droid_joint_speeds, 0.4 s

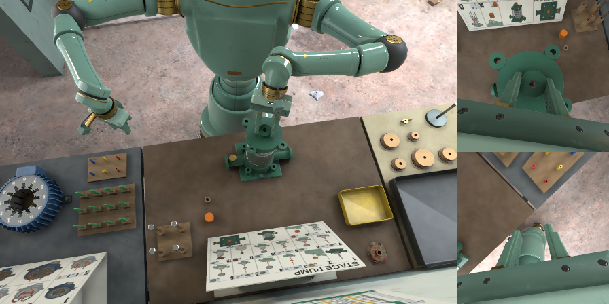R joints 121 55 -109 94 135 -107 -94, 518 -335 214, 0 -1 -100, -27 -96 1, 38. L joints 119 42 -95 125 105 -97 -72, 496 137 273, 53 -6 -84, -11 -99 0, 37. Torso joints 286. Base. Camera 885 91 1078, -35 -7 -93, -13 99 -2

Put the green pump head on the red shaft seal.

[0.00, 0.00, 0.00, 0.00, 0.00, 0.00, 0.00, 0.65, -0.07, 0.00, -0.03, 0.04, -0.11, 0.03, 0.04, 0.76, 0.000, 0.000, 0.000, 0.000]
